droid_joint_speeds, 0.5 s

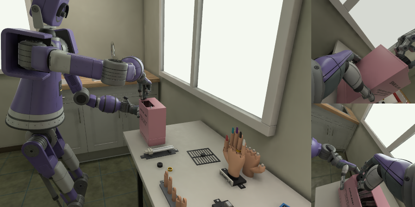R joints 89 18 -90 93 63 -53 27, 467 99 236, 0 -1 -100, 59 81 -1, 17, tips 16 29 124, 24 63 125, 6 59 125, -10 40 63. L joints 20 9 5 65 106 -53 -19, 493 111 113, 15 -98 -8, -99 -15 0, 96, tips 15 13 122, 21 -106 124, 4 -100 126, -13 -101 123. Torso joints 524. Base. Camera 336 -1073 607, 16 93 -33, 99 -17 0

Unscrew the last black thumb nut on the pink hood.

[-0.10, -0.29, 0.29, -0.88, 1.32, -0.52, -2.65, 0.97, -0.002, 0.002, 0.000, 0.000, 0.000, 0.000, 0.000, 0.000, 0.000, 0.000, 0.002, -0.009, 0.00, 0.00, 0.00, 0.00, 0.00, 0.00, 0.00, 0.11, 0.000, 0.000, 0.000, 0.000, 0.000, 0.000, 0.000, 0.000, 0.000, 0.000, 0.000, 0.000, 0.000, 0.000, 0.000, 0.000]
